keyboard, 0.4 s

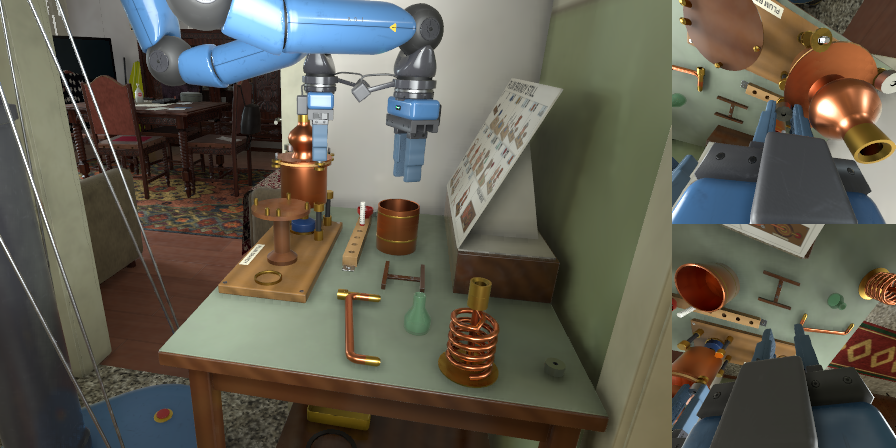R 126 182 742, 0 100 -1, 31 -1 -95, 30. L -30 186 904, 0 100 0, -7 0 100, 24. Base. Camera 1176, 1 35 94, 100 -2 0

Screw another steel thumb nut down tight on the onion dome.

L> x24
